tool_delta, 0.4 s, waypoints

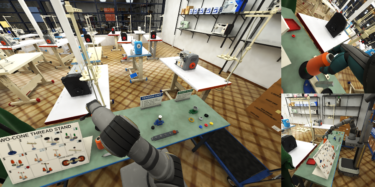R -329 562 421, -5 100 0, -56 -3 83, 43, tips 12 14 104, 17 72 107, 4 68 106. Base. Camera 775, 0 64 77, 100 0 0

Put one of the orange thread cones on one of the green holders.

R499498537500500500485t501517497i500498500m500485496 B500500500
